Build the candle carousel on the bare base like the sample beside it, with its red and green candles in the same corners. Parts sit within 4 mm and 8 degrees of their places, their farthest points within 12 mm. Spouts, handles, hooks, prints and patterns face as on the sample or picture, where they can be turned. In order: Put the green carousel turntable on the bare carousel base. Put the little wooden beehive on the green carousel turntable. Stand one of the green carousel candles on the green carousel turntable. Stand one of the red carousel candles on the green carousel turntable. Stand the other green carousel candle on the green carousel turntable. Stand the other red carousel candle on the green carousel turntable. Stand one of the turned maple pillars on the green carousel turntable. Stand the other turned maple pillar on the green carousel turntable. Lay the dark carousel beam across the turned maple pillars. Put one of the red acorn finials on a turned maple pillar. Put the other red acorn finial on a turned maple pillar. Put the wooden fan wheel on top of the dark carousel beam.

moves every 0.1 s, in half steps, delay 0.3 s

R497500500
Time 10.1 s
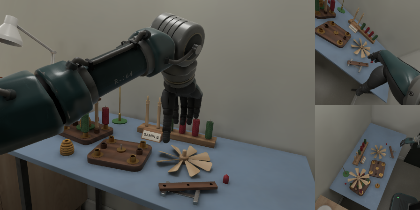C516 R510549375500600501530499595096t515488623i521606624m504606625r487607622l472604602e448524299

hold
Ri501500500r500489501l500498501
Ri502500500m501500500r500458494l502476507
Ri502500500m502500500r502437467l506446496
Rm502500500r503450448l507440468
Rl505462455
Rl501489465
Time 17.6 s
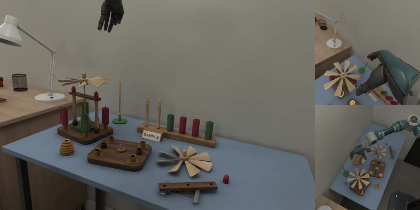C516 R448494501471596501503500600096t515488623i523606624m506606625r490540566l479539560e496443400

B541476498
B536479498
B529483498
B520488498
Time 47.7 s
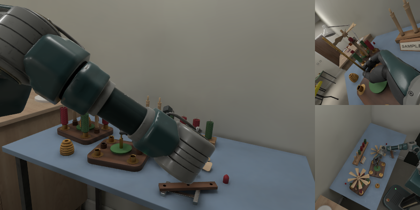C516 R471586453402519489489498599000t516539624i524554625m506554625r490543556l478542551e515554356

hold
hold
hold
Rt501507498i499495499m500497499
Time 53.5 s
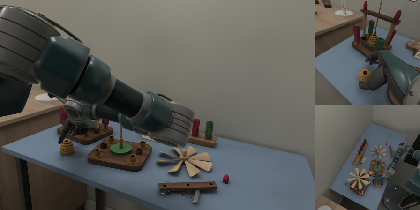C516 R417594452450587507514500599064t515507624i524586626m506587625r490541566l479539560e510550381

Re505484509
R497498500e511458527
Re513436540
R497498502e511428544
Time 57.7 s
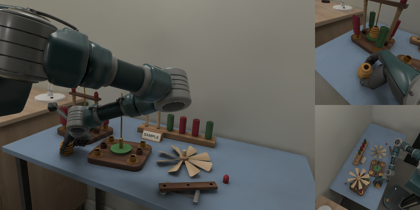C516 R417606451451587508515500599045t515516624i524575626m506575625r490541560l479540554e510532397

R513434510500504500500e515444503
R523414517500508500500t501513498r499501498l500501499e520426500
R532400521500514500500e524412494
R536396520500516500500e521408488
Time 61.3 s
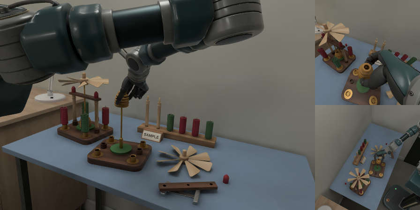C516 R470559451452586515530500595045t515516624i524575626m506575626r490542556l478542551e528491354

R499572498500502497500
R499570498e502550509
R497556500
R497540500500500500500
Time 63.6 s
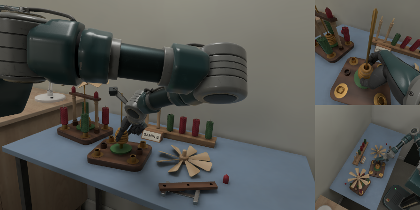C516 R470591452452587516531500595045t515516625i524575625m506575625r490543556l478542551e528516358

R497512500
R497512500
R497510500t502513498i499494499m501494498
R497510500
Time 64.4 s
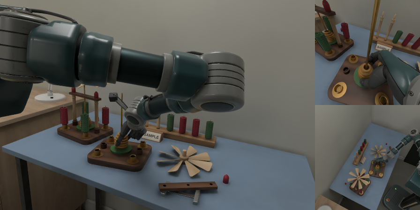C516 R470595452452587516531500595045t515516625i524575625m507575625r490543556l478542551e528520358

R497510500
R497514500
R497498500
Rt499513498m499495499
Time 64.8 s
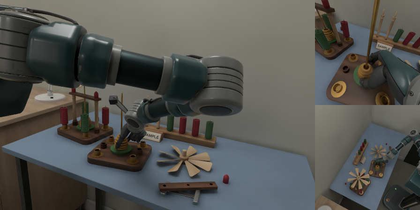C516 R470597452452586516531499595044t516516624i524575625m507575625r490543556l478542551e528521358

hold
hold
hold
hold
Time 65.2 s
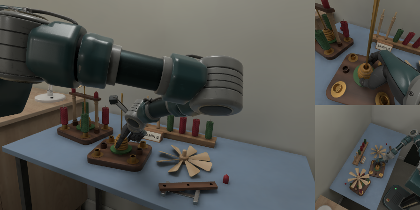C516 R470597452452586516531500595045t516516624i524575625m506575625r490543556l478542551e528521358

Rt500508499i500496499m500496499
Rt500502500i500499500m500499500
Rt500499500i500501500m500501500
Rt500499500i500501500m500501500
Rt500498500i500502500m500502500
Rt500498500i500503500m500503500
Rt500494500i500508500m500507500r500499502l500499501
Rt500494500i500509500m500508500r500500504l500500503
Rr500499504l500499504
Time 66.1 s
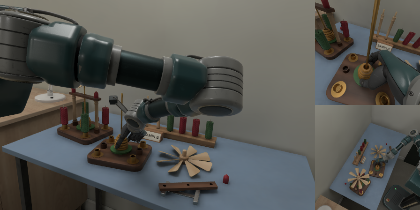C516 R470597452452587516531500595049t516513624i524577625m506577625r490543556l478542551e528521358

Rr500497504
Rr500498504l501498504
Rr500499505
R500496497r500501503l501499503
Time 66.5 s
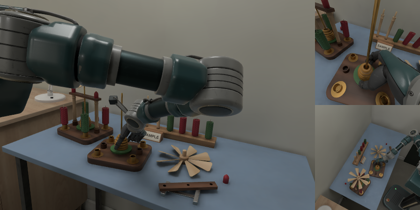C516 R470597452452587516531500595064t515508624i524586625m506585625r490542560l478541555e528521358

R508480497r500500502
R515464493l500500501
R524452492l500500501
R532446493
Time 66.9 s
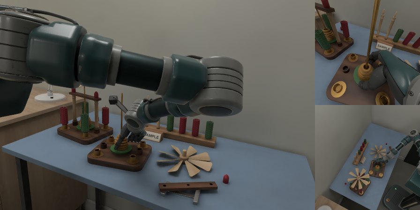C516 R470597452452587516531500595064t515507624i524587625m506586625r490540565l479539558e528521358

R544442504499506496500
R559444518495512491500
R572450531493518485500e497430515
R580454542492522483500
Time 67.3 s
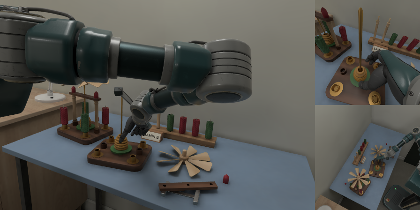C516 R477587450453587516532499595064t515507624i524587625m506586625r490540566l478539560e529509353

R583460545491526482500
R585462545488528481500
R585466545487528480500e487460545
R585468548487528480500e486474551
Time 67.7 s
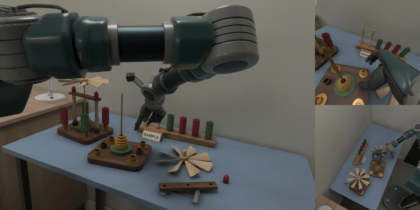C516 R493577457464592518544500590064t515507624i524587625m506586625r490540566l478539560e528496358

R585472548485528481500e488490550
R587478547484526482500e484492555
R590482547484522482500e481492560
R592484547485518484500e477496566
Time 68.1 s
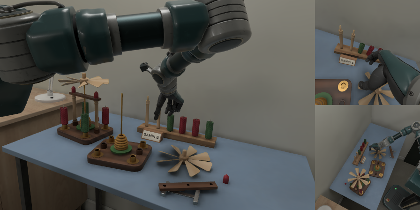C516 R512570467481597515562500579065t515507624i524587625m506586625r490540566l478539560e526491367

R592490547486514485500e477508566
R593498545487510487500e476518564
R594506543493506491500
R592516540495502494500
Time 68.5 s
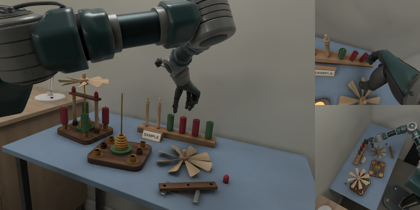C516 R530567476493600506572501569065t515507624i524587625m506586625r490540566l478539560e522489377

R584530534498498497500
R566538527
R539540515
R516532505
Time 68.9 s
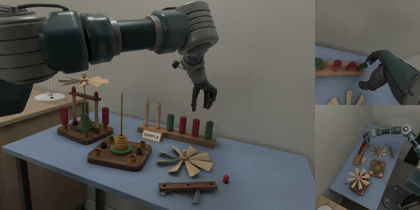C516 R553569487499600499575501566065t515507624i524587625m506586625r490540566l478539560e517499393

R504516499
hold
R496500498
hold
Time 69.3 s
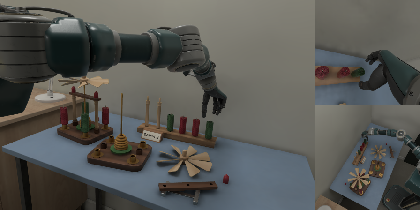C516 R561576490499600499575501566065t516507624i524587625m506586625r490540566l478539560e514506397

hold
hold
hold
R493496498
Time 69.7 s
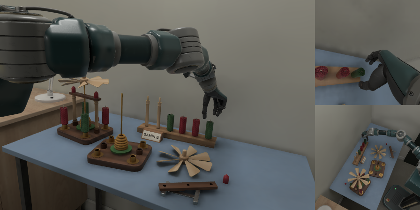C516 R561577490500600499575501566065t516507624i524587625m506586625r490540566l478539560e514507397

hold
R496496498
hold
Rt499502500i500499500m500499501
R497510500t499507500i500493500m500494501
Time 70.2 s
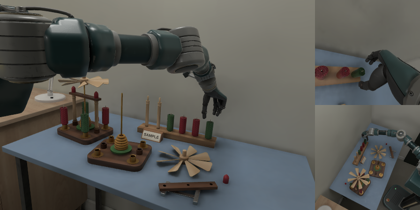C516 R561576490500600499575500566065t516507624i524587625m506586625r490540566l478539560e514507397

R498524501502498499500t500506500m500493500
R498536501t500505500i499498500m500498500l500500499
R498540501t500502500i500498500m500498500l501500500
R498540501t500504500i500495500m500495500
R497532500t500504500i500495500
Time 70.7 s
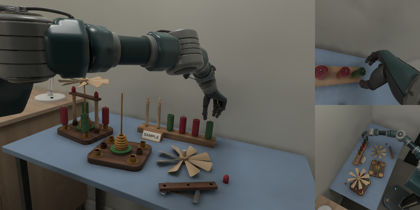C516 R561579490500600500574500567054t515512624i524581625m506581626r490540566l478539560e514509397

R496520498t500501500i500499500m500499500
Rt500505500i500498500m500498500l500500499
Rt500502500m500499500l499500500
Rt500503500i500497500m500497500l500500499
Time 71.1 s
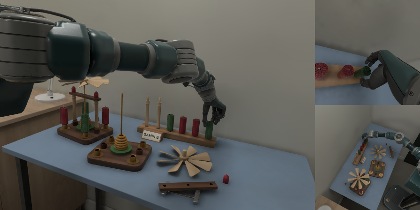C516 R561587491500600500574500567046t515516624i524577625m506576625r490540566l479539559e512515400

Rt500501500i500499500m500499500l500500501
Rt500504500i500495500m500495500
Rt500504500i500495500m500495500
Rt500505500i500495500m500495500
Rt500504500i500495500m500495500
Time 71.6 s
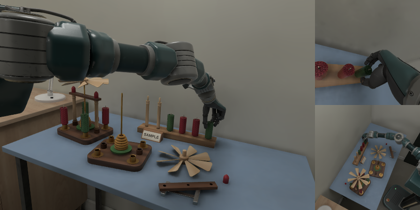C516 R561588491500600500574500567040t515519624i524575625m506574625r490540566l478539559e512515400

Rt500504500i500495500m500495500
Rt500499500i500495500m500495500
Rt500509498i499497499m500497498l501500499
Rt502521494i499492497m500493496r500500498l501500497
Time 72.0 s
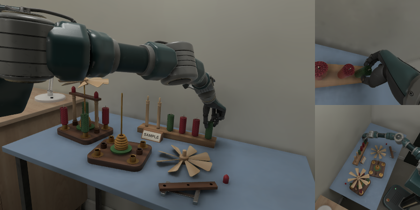C516 R561588491500600500574500567030t515524625i524569625m506568625r490540566l478539560e512515400

Rt503532489i498488496m500489495r500500497
Rt503530489i498486496m500487495r500500497l501500497
Ri498485495m499485494r500500497l501500497
Ri498484495r500500497
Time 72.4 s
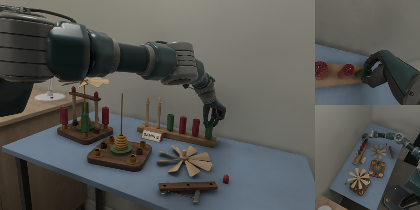C516 R561588491500600500574500567024t515527624i524566625m506566625r490540565l479539558e512515400

Rr500500497l500500498
Rr500500497l500500498
hold
R494484499r500501498l500501498e496490505
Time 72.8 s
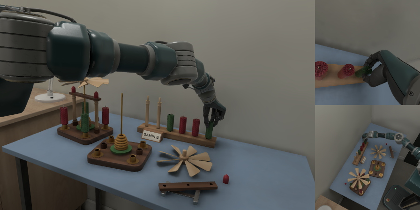C516 R561588491500600500574500567018t515531623i523564625m506563624r490540561l479539555e512515400

R494466499
R493444498
R491432495r500501499l500501499
R476418488
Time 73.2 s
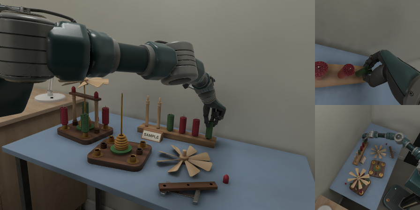C516 R561587491500600500574500567015t515532623i523562624m506562624r490540558l479540552e512513400

R453412481500498500500e522426460
R428420472t504523491m500489495r499501499l500501499e520420451
R409440467500496500500e516430452
R397462466e511446459
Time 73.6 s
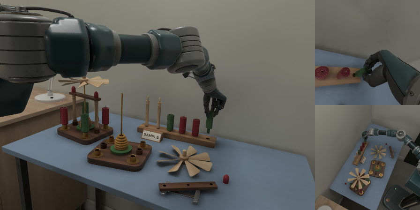C516 R558572489500600500574500567015t515532623i523562624m506562624r490541557l478541551e517500393

R392474468498496501500r500502499e504454469
R387486471500492503500
R386490474500488503500
R386492477501484504500
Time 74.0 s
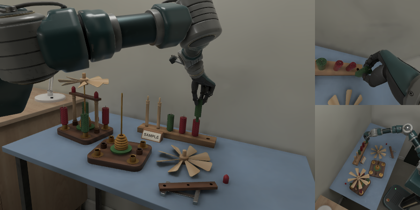C516 R540561482501600501573499569015t515532623i523562624m506562624r490542556l478542551e519486383

R386494477501482504500e498482491
R386496480501482504500e494482499
R384496484502482503500e492486506
R385498485501482504500e491492512
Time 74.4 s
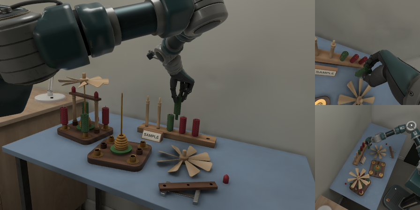C516 R520559477499600501567500574015t515532623i523562624m506562624r490543555l478542550e519483380

R385500488501484504500e489494521
R386506490501486504500e485496529
R386512490501486504500e481500537
R387518491501488504500e477506546
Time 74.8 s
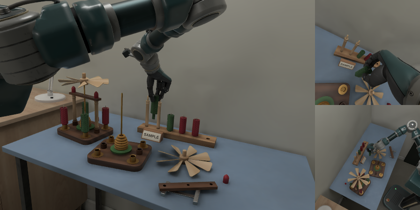C516 R493558473496600502556501583015t515532623i523562624m506562624r490543555l478542550e517479382

R388526493501492504500e472512555
R401542493
R418556495
R446556496
